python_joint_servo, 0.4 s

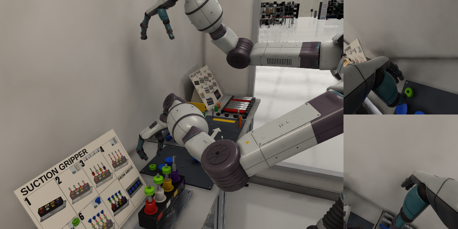R joints 97 11 -34 76 33 -111 31, 836 -53 582, 0 0 -100, 100 0 0, 119, tips 21 -14 152, 30 130 154, 6 130 155. L joints 68 26 -62 87 21 -100 90, 797 138 82, -1 1 -100, -71 -71 0, 42, tips 22 -27 153, 33 -89 155, 9 -89 155. Torso joints 543. Base. Camera 262 1032 670, 40 -84 -36, -91 -42 -4
right.servo_j([1.689, 0.184, -0.598, 1.321, 0.580, -1.930, 0.548])
right.gripper.move(0.119)
right.move_thumb(0.021, -0.014, 0.152)
right.move_index(0.030, 0.130, 0.154)
right.move_middle(0.006, 0.130, 0.155)
left.servo_j([1.194, 0.455, -1.086, 1.518, 0.373, -1.752, 1.564])
left.gripper.move(0.042)
left.move_thumb(0.022, -0.027, 0.153)
left.move_index(0.033, -0.089, 0.155)
left.move_middle(0.009, -0.089, 0.155)
torso.move(0.543)
base.move(0.000, 0.000, 0.000)

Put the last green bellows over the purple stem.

right.servo_j([1.692, 0.185, -0.597, 1.323, 0.580, -1.932, 0.549])
left.servo_j([1.149, 0.443, -1.111, 1.465, 0.336, -1.675, 1.589])
left.move_thumb(0.021, -0.027, 0.153)
left.move_middle(0.008, -0.090, 0.155)
